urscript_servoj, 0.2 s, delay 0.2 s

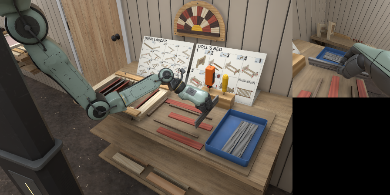R joints 41 13 88 -42 -67 81, 471 -502 955, 27 -33 -91, -36 -91 22, 0, tips 20 45 148, 22 67 149, 8 54 76, -14 52 67. Torso joints 770. Camera -413 -659 1642, 73 40 -56, 41 -91 -12
servoj([0.7148, 0.2344, 1.5385, -0.7302, -1.1651, 1.4087])
rq_move(255)
set_thumb([0.020, 0.045, 0.148])
set_index([0.022, 0.067, 0.149])
set_middle([0.008, 0.054, 0.076])
set_ring([-0.014, 0.052, 0.067])
set_torso([0.770])

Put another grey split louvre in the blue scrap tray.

servoj([0.8791, 0.3552, 1.2908, -0.8292, -0.8962, 1.4243])
set_thumb([0.023, 0.057, 0.144])
set_index([0.024, 0.058, 0.146])
